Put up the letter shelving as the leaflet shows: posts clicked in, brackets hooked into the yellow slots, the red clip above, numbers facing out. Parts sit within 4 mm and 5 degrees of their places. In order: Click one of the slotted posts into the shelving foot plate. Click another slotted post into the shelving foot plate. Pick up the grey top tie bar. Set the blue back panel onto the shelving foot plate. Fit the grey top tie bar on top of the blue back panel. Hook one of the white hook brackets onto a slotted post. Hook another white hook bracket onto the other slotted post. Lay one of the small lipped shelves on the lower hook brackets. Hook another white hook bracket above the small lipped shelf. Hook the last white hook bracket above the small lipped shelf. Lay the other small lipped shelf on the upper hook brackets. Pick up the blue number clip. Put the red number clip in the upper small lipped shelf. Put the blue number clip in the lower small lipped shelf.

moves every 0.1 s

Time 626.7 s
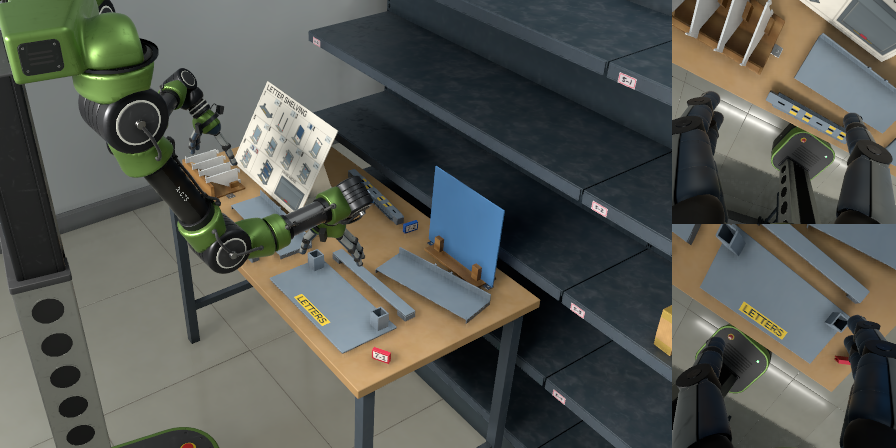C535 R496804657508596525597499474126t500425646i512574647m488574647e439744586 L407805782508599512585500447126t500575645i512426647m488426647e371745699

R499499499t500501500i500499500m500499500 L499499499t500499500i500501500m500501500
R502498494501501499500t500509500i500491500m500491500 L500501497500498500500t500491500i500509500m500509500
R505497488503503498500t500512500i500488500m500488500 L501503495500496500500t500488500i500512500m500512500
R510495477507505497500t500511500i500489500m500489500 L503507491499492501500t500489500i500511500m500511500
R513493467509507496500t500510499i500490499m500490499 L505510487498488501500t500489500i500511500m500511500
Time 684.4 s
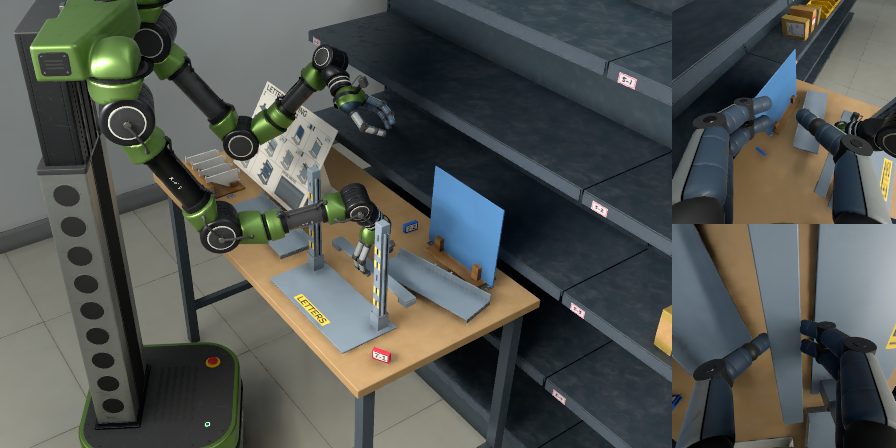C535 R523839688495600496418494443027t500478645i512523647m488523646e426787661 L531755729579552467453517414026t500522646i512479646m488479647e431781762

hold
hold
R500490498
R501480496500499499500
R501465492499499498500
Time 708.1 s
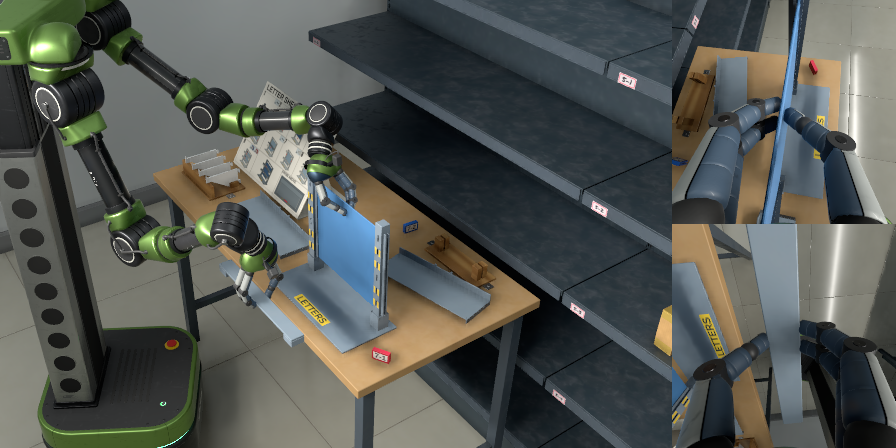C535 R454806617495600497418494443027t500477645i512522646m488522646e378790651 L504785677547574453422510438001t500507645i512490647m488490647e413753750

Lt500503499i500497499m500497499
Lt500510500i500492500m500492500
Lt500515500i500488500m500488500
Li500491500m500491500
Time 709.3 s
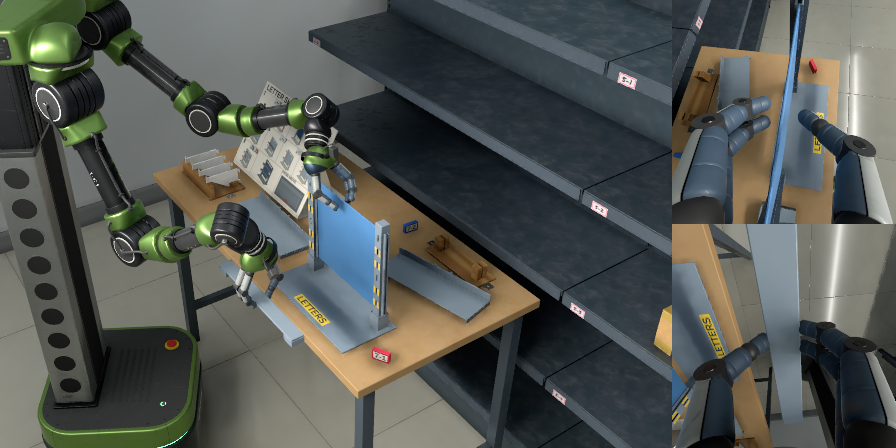C535 R454806617495600497418494443027t500477645i512522646m488522646e378790651 L502780681547574453422510438029t500524645i512478646m488478646e411756752

L488479515
hold
L496494505
hold
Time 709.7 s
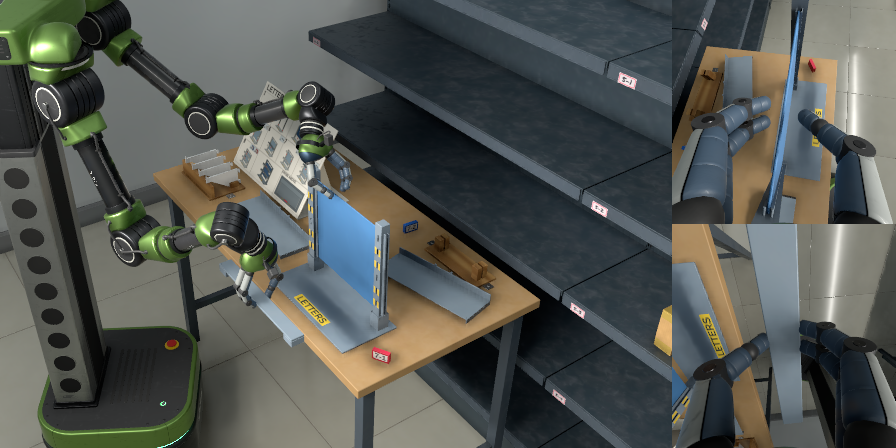C535 R454806617495600497418494443027t500477645i512522646m488522646e378790651 L499775684547574453422510438029t500524645i512478646m488478646e410759754

hold
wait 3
L499498500
hold
hold
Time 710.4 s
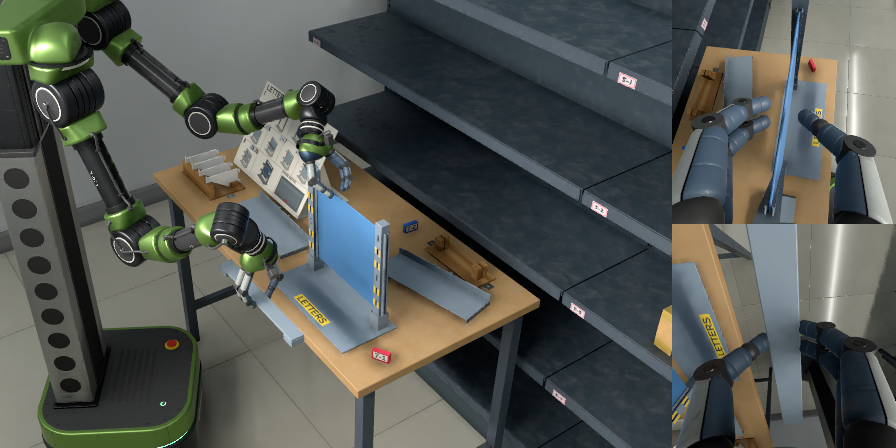C535 R454806617495600497418494443027t500477645i512522646m488522646e378790651 L499774684547574453422510438029t500524645i512478646m488478646e410758754

L499499501
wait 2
R504494506 L502494507500498500500
R509488512 L505489513500496500500
R516481521 L511482522499493500500
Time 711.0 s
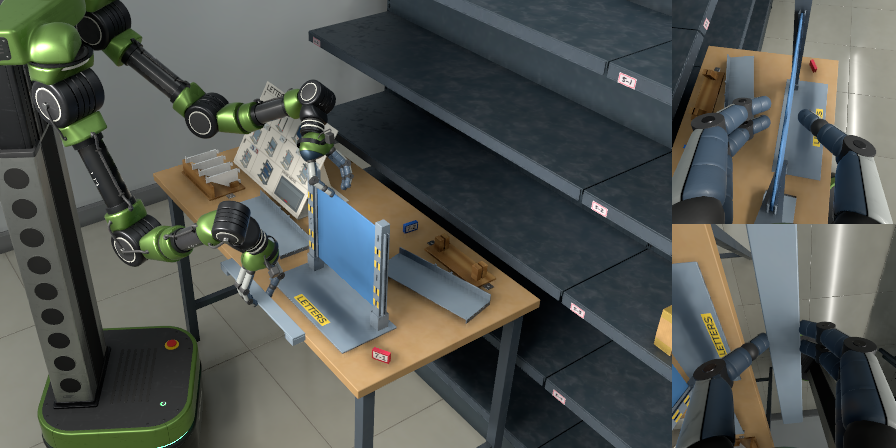C535 R455805618495600497418494443027t500477645i512522646m488522646e379789652 L500773686548574453423510437029t500524645i512478646m488478646e411758754

R522475528 L515477530499491500500
R529470535 L521473539500488500500
R533466541500500501500 L525472545500486500500
R536462544 L529471550500485500500
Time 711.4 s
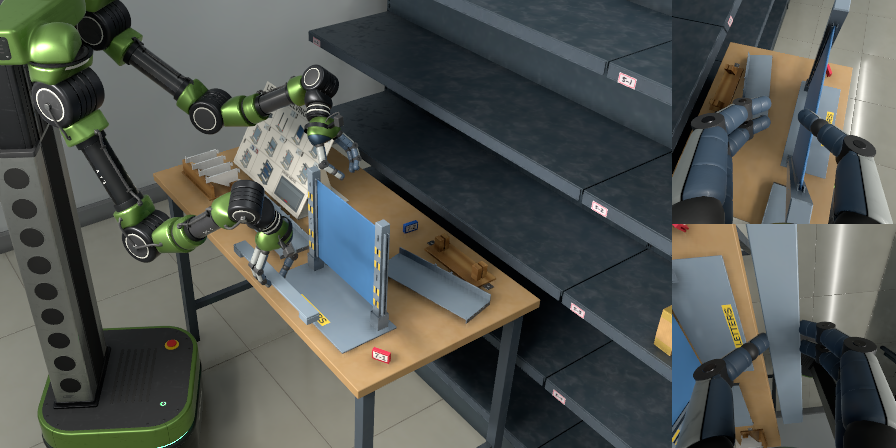C535 R464797628495600497418494443027t500477645i512522646m488522646e387786653 L507766697553574459431510428029t500524645i512478646m488478646e413756758

R537460546 L529471552500484500500
R537460546 L529471553500484500500
R536460546 L529470554500483500500
R536460547 L529471554500484500500
